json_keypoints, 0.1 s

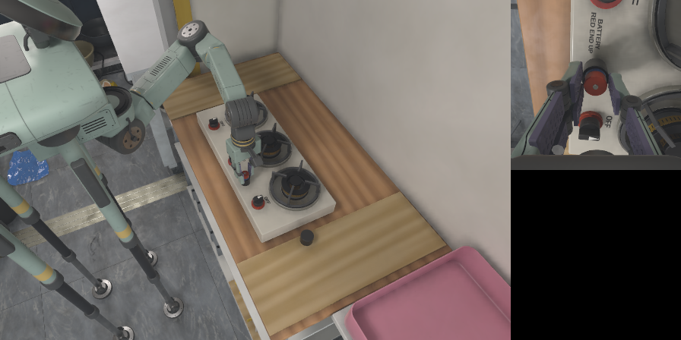R 485 -254 913, 0 0 -100, 100 -6 0, 28. Base. Camera 145 -810 1763, 34 51 -79, 82 -57 -1
{"arm": {"points": [485.0, -253.9, 1033.0, 461.2, -252.4, 913.0, 509.0, -255.4, 913.0]}, "base": [0.0, 0.0, 0.000]}

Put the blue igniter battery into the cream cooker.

{"arm": {"points": [485.0, -253.7, 1033.2, 457.0, -252.0, 913.2, 513.0, -255.6, 913.2]}}
